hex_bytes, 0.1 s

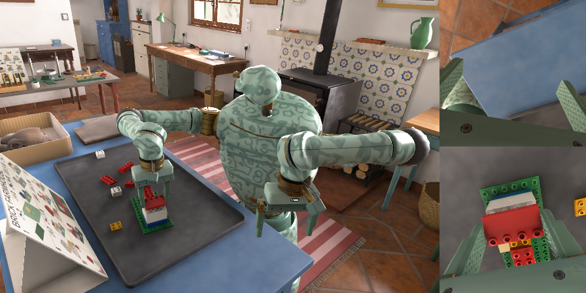R -175 561 712, 0 100 -1, -89 0 -45, 62. L 171 481 516, -1 100 -1, -100 -1 -9, 110. Base. Camera 664, 2 46 89, 100 -4 0

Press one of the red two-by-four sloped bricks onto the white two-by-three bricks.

800800800800800800864800800800800800800000800800800
